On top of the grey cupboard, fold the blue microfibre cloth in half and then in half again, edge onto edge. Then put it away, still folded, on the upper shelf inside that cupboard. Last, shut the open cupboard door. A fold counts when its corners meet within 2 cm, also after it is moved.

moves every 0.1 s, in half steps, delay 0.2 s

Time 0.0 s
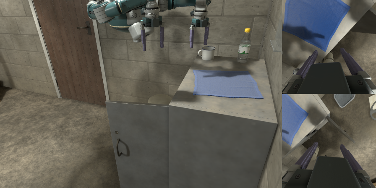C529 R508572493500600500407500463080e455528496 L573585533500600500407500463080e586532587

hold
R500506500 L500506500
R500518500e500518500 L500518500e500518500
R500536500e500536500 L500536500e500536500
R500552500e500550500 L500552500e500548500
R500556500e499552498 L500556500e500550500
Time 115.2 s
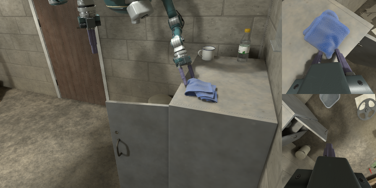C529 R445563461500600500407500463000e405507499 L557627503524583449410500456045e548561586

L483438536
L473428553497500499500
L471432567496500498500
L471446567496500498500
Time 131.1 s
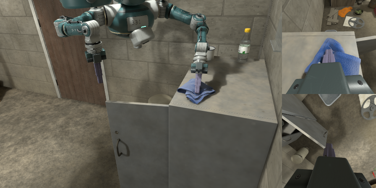C529 R446597461500600500407500463000e405541499 L559625472480574436405501532000e577558561

hold
hold
hold
L497498502502502499507
L497490502502502499516
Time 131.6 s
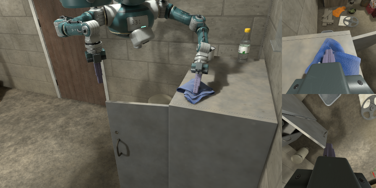C529 R446597461500600500407500463000e405541499 L557625472473574438408500540000e576559560

L498476504
L499464506503502501527
L498458508504502499500
L501460512508502497514
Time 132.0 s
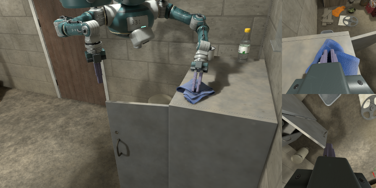C529 R445597461500600500407500463000e405541499 L557622473473575439409501541015e576558561

L499470513509500496500
L500478510508500497500
L499490506
hold
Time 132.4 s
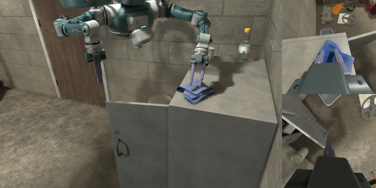C529 R445597461500600500407500463000e405541499 L557615475474578443409500541034e578553562

hold
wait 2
L493504493
L486510483498502501496
L474520469498506501500
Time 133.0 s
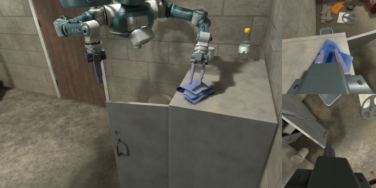C529 R445597461500600500407500463000e405541499 L557614475474579444409500541034e579552562

L468526461497506502494
L469524463496506501500
L479518473
L490510485497502499500
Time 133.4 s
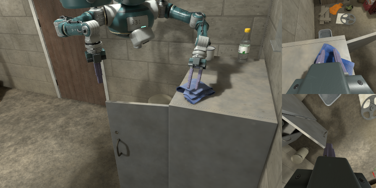C529 R445597461500600500407500463000e405541499 L551618469472578444410499545028e575555557

hold
hold
hold
L500508500
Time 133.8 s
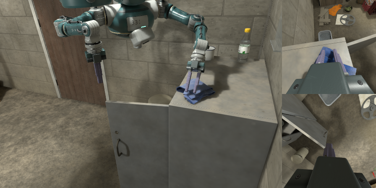C529 R445597461500600500407500463000e405541499 L549620467471577443411500546028e572557554

L499522498
L498534497
L498540497
L498532497
L501510497
